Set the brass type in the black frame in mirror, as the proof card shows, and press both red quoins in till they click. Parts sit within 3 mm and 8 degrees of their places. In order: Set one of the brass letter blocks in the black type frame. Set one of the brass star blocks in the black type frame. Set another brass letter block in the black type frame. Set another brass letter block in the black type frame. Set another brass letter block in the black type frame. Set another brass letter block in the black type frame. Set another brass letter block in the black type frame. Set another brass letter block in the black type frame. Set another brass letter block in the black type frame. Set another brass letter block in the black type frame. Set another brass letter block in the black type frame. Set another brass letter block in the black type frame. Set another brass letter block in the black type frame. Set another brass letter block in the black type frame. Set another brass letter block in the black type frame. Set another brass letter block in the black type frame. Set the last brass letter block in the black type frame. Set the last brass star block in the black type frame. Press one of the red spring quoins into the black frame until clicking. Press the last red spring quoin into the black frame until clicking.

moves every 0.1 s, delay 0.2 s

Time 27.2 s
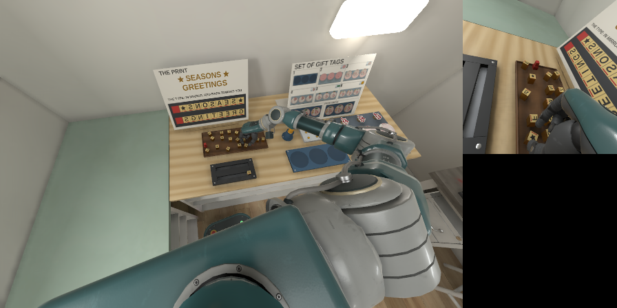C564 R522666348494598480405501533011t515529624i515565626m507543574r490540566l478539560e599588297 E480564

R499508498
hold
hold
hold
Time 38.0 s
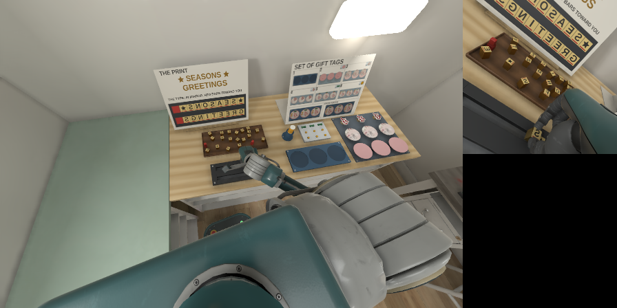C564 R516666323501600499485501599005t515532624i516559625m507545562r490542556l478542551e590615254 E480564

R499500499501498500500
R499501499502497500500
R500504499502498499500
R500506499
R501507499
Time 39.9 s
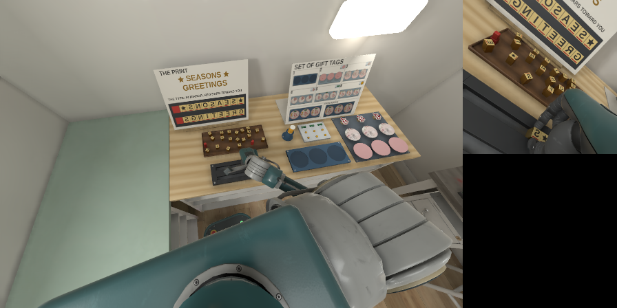C564 R517669322501600500482501598007t515531624i516561626m507545562r490542556l478542551e591614254 E480564

R503481519500481500500t500498500i499505500m500500502r500500502l500499501
R504488530499472500500m500499505r500500504l500498504
R506495537499464500500m500497506r500499503l501497504
R507498540499461500500m500500505r500499506l501499505
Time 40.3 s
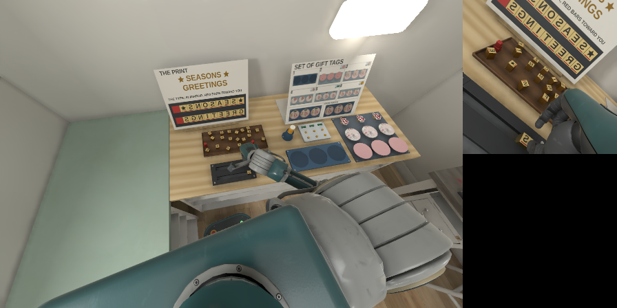C564 R518663328502600500464501593013t515528624i515565626m507545564r490542557l478541551e599606267 E480564

R508498538500463501500m500500504
R507498535500467501500m499501504r500499504l500500503
R507498532500470501500m499501503r500500502
R507499531500471501500m500500502r500500502l500500502
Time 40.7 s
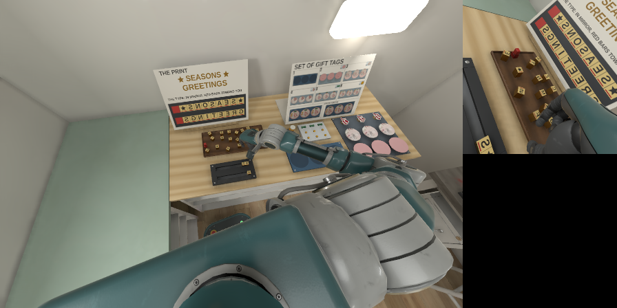C564 R521662343503600499422503562013t515528624i515567626m507544570r490541564l479540557e604589287 E480564

R507499531500470501500m500500502
R506499531500469501500l501500501
R505500532500469501500m500500502
R505502530500470500500
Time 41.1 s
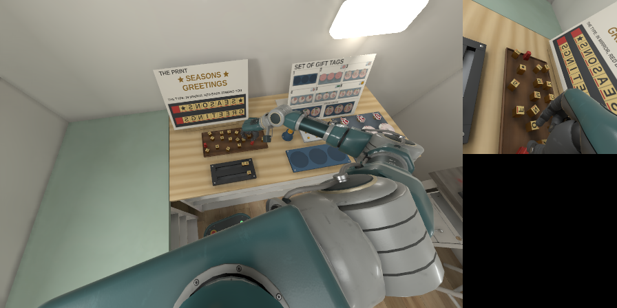C564 R525662357503600499403503525013t515528624i515567626m506544573r490541566l478539559e598588298 E480564

R503506522500476500500
R501508513500485500500
R501506504500493500500
hold
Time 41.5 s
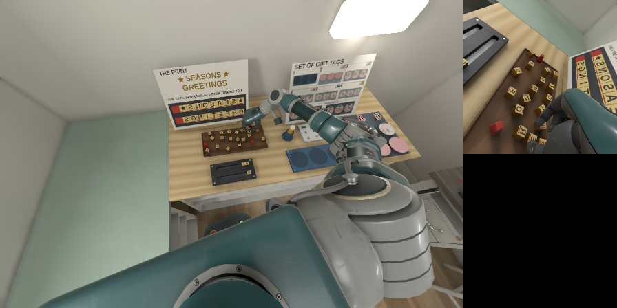C564 R527664368502600499401502488013t515528624i515567626m506544574r490541566l479539559e585593307 E480564

R500500499
hold
hold
R498504499500501500500
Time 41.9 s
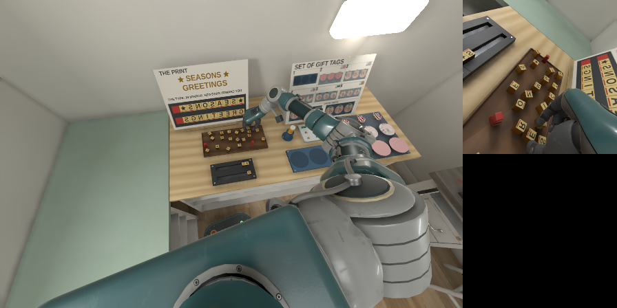C564 R527665369502600499401502484013t515528624i515567626m506544574r490541566l479539559e584593308 E480564

R498508499500502500500
R499511498
R500510499
R500507499
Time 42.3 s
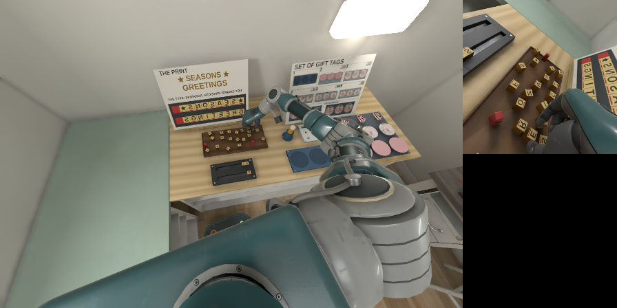C564 R527668369502600498401502486013t515528624i515567626m506544574r490541566l479539559e583594307 E480564

hold
hold
hold
R499499498t500504500i501494500
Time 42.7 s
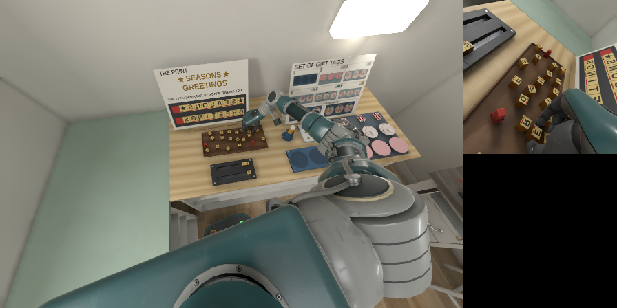C564 R527670369502600499401502486013t515528624i515567626m506544574r490541566l479539559e582595307 E480564

R498499498500499499500
Rt500504500i501494500
R498499499500498500500t500504500i500494500
Rt500504500i500494500
R499498499500498500500t500502499i500496498
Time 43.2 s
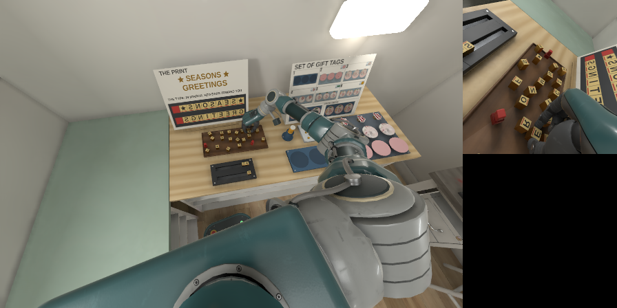C564 R526670369503600498401502484006t515532624i516560626m506544574r490541566l479539559e582595308 E480564

R499493499t500507498i501493497m500500498r500500498l500500498
R499486498t501512496i502489495m500500497r500500497
R498480492m500500497l500500497e513490498
R496479483m500500497r500500497
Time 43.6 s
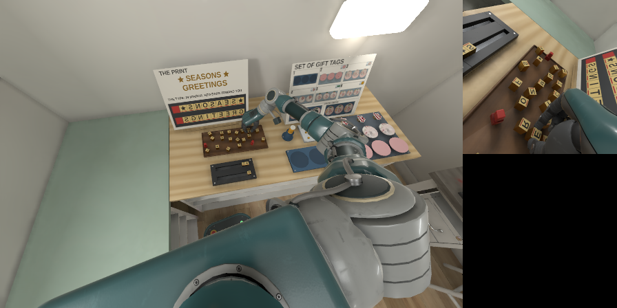C564 R526668369503600498402502483005t515532624i516558625m506544573r490541564l479539558e582594308 E480564

R492483470m500500497r500500497l501501498
R488489456500501500500i502489497m500500497l501501498
R485495444m500500497r499500497l500501498
R483498437
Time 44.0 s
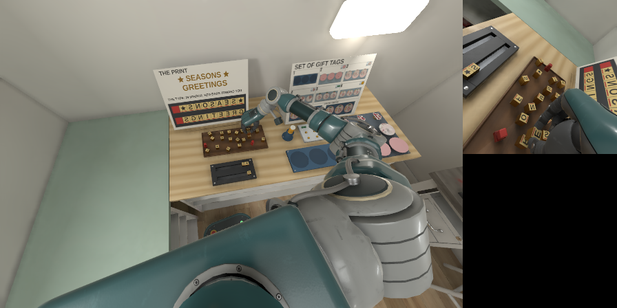C564 R523661358503600499401502483004t515533624i516559625m507544569r491540561l479540555e592590303 E480564

R482500434500501500500m500500497r500501497l500500498
R482500435
R484500441500501501500m500500497r500501498l500501498
R486502449
